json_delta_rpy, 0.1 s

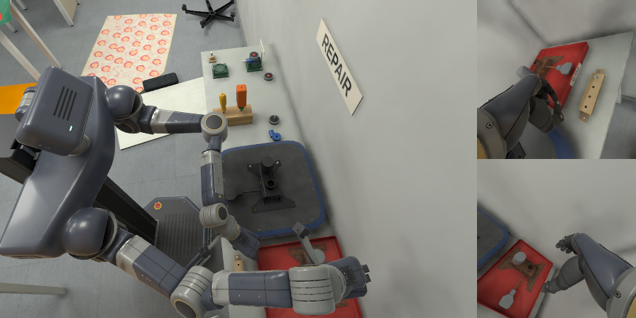R 677 -318 360, 0 1 -100, 98 21 0, 88, tips 15 -5 124, 20 98 126, 4 98 125, -13 99 122, -28 99 105. L 475 -224 85, 5 -3 -100, -84 54 -6, 1, tips 18 -34 106, 19 -56 108, 6 -44 70, -10 -41 62, -22 -40 56. Base. Camera 460 -374 1039, 0 49 -87, 100 -3 -2

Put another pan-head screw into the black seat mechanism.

{"left": {"position": {"x": 4.6, "y": 21.4, "z": 2.6}, "rotation": {"roll": -0.3, "pitch": 0.0, "yaw": 2.0}, "grip": 0.00}}
